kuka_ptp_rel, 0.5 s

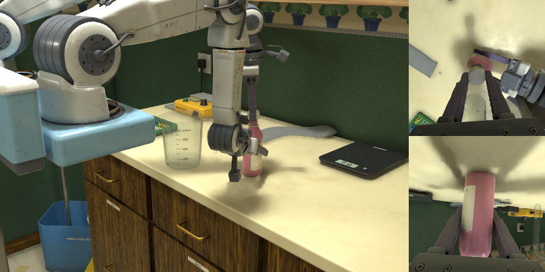R joints -5 72 111 -20 -67 -1, 817 -67 960, 81 37 -45, -42 91 0, 47. L joints -29 56 69 -9 49 169, 798 -74 1073, 15 5 -99, -71 -69 -14, 31. Torso joints 897. Camera -27 -849 1399, 61 72 -33, 76 -65 -1

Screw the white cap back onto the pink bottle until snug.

R: GRIP(40.8)
L: PTP_REL {A1 2.38, A2 4.75, A3 -10.11, A4 7.08, A5 9.94, A6 -6.95}
L: GRIP(25.1)
